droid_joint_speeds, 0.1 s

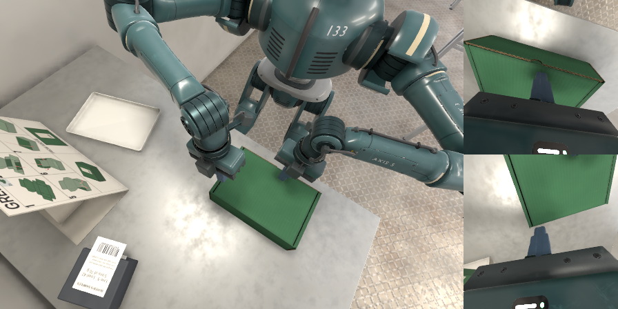R joints 105 22 -98 89 -74 77 -110, 486 -25 185, 3 19 -98, 9 98 20, 0. L joints 90 44 -93 127 81 -80 79, 373 114 101, 13 -12 -98, 7 99 -11, 0. Torso joints 348. Base. Camera 646 51 670, -41 -15 -90, -47 88 6

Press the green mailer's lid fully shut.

[-0.03, 0.49, -0.01, 0.34, -0.26, -0.40, 0.41, 0.86, 0.00, 0.00, 0.00, 0.01, 0.00, 0.00, 0.00, 1.00, 0.000, 0.000, 0.000, 0.00]
